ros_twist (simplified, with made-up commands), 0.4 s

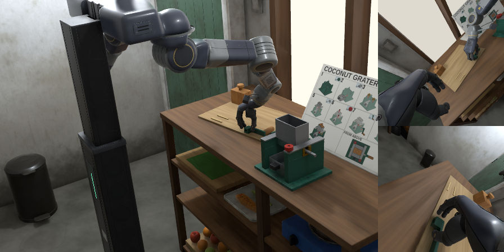R 500 67 38, 0 0 -100, -19 98 0, 38, tips 15 20 125, 24 73 126, 6 73 125, -10 40 66, -22 39 59. L 303 334 307, 0 0 -100, -98 20 0, 33, tips 15 -23 124, 23 -71 126, 7 -71 126, -10 -41 66, -21 -39 60. Base. Camera -478 -1396 870, 40 82 -42, 87 -48 -10

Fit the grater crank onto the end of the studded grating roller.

right_twist: {linear: {x: 0.000, y: 0.000, z: -0.015}, angular: {x: 0.00, y: 0.00, z: 0.00}}
right_gripper: {position: 0.036}
right_thumb: {thumb_x: -0.001, thumb_y: 0.007, thumb_z: 0.001}
right_index: {index_x: -0.001, index_y: -0.007, index_z: 0.000}
right_middle: {middle_x: 0.000, middle_y: -0.007, middle_z: 0.000}
right_ring: {ring_x: 0.000, ring_y: 0.000, ring_z: 0.000}
right_little: {little_x: 0.000, little_y: 0.000, little_z: 0.000}
left_twist: {linear: {x: 0.000, y: 0.000, z: 0.000}, angular: {x: 0.00, y: 0.00, z: 0.00}}
left_gripper: {position: 0.033}
left_thumb: {thumb_x: 0.000, thumb_y: 0.000, thumb_z: 0.000}
left_index: {index_x: 0.000, index_y: 0.000, index_z: 0.000}
left_middle: {middle_x: 0.000, middle_y: 0.000, middle_z: 0.000}
left_ring: {ring_x: 0.000, ring_y: 0.000, ring_z: 0.000}
left_little: {little_x: 0.000, little_y: 0.000, little_z: 0.000}
cmd_vel: {linear: {x: 0.000, y: 0.000}, angular: {z: 0.000}}
